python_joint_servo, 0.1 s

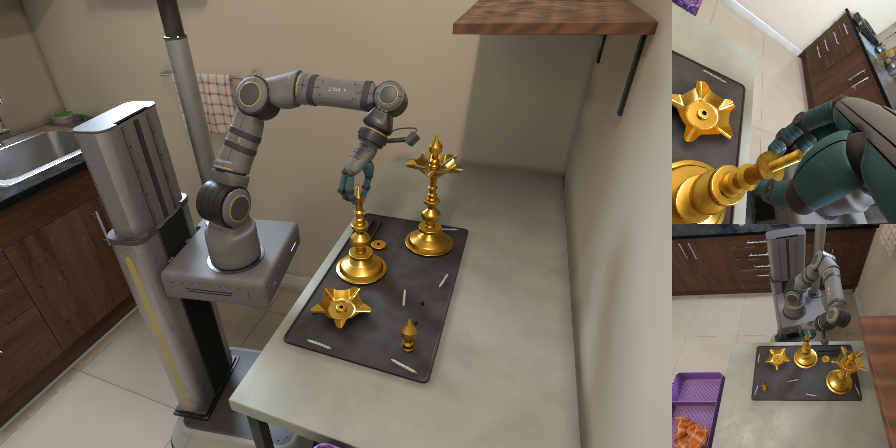R joints 111 -31 102 87 -2 105 118, 391 -1 209, -1 -1 -100, -65 -76 1, 19, tips 10 23 104, 20 56 105, 5 54 104. Torso joints 465. Base. Camera 543 -799 660, -21 81 -54, 98 21 -6
arm.servo_j([1.936, -0.542, 1.784, 1.522, -0.041, 1.840, 2.058])
arm.gripper.move(0.019)
arm.move_thumb(0.010, 0.023, 0.104)
arm.move_index(0.020, 0.056, 0.105)
arm.move_middle(0.005, 0.054, 0.104)
torso.move(0.465)
base.move(0.000, 0.000, 0.000)

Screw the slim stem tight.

arm.servo_j([1.932, -0.534, 1.782, 1.527, -0.043, 1.830, 2.054])
arm.gripper.move(0.004)
arm.move_thumb(0.015, 0.031, 0.103)
arm.move_index(0.020, 0.054, 0.105)
arm.move_middle(0.005, 0.053, 0.104)
